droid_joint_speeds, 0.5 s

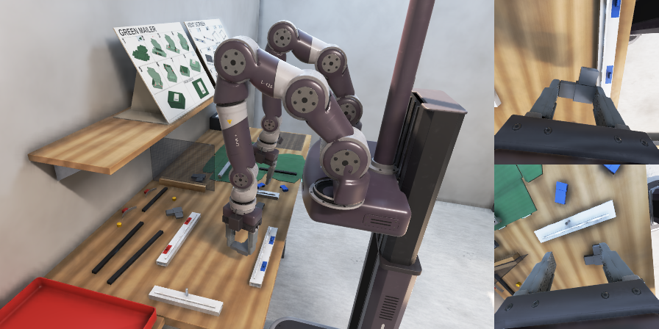R joints -6 25 30 129 8 -13 -80, 326 -166 101, 16 -1 -99, -97 19 -16, 73. L joints 3 39 17 136 0 -12 74, 289 199 78, 0 0 -100, -97 23 0, 56. Torso joints 825. Base. Camera 110 905 681, 21 -87 -44, -97 -26 4

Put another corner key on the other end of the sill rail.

[-0.28, 0.11, 0.00, 0.08, 0.16, -0.25, -1.15, 0.22, 0.00, 0.00, 0.00, 0.00, 0.00, 0.00, 0.00, 0.51, 0.000, 0.000, 0.000, 0.000]
